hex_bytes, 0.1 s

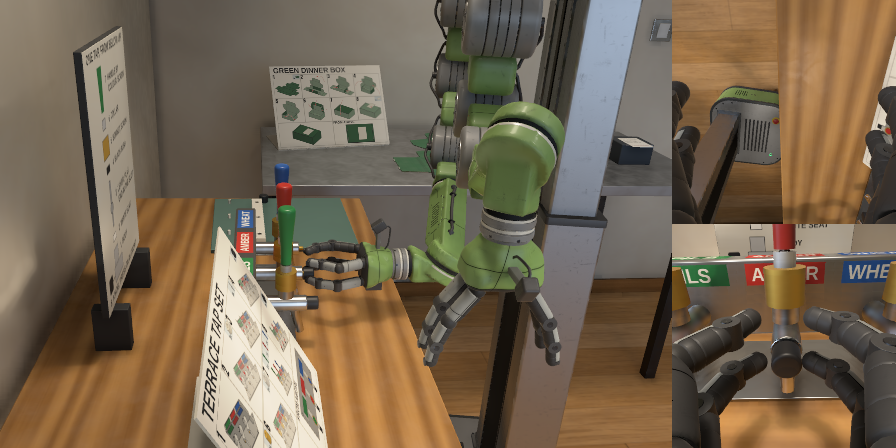R -20 551 1096, -99 0 -12, -12 0 99, 29, tips 18 -23 146, 18 22 147, -18 21 146, -18 -21 147. L 204 440 673, 0 100 0, -100 0 -7, 126, tips 18 74 147, 18 -74 147, -18 -74 147, -18 74 147. Base. Camera 648, 2 39 92, 100 -4 0

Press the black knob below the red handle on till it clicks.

800800800800800800C34800800800800800800800800800800800800800800800800800800000800800800800800800800800800800800800800800800
